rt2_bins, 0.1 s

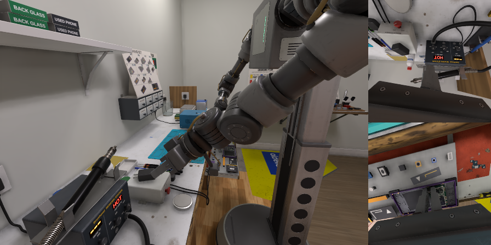R 232 -179 33, 0 -1 -100, -7 -100 1, 8. L 474 462 259, 75 -6 -66, 19 97 13, 0. Base. Camera 329 843 528, 16 -94 -30, -99 -16 -3

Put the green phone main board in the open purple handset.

0 128 128 127 128 128 128 243 128 128 128 128 128 128 254 128 128 128
